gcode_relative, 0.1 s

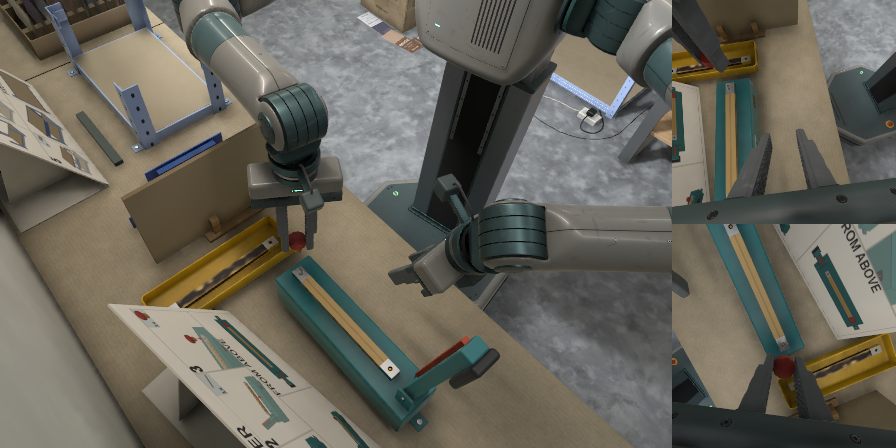R 646 17 167, 5 1 -100, 75 -66 3, 28. L 569 183 161, -7 -46 -89, -99 16 -1, 36. Base. Camera 962 343 862, -45 -35 -82, -64 77 2

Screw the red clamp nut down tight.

T1 G91 G1 X1.2 Y2.3 Z-9.0 A-0.2 B0.7 C0.0 S0.4
T2 G91 G1 X-9.3 Y7.3 Z2.4
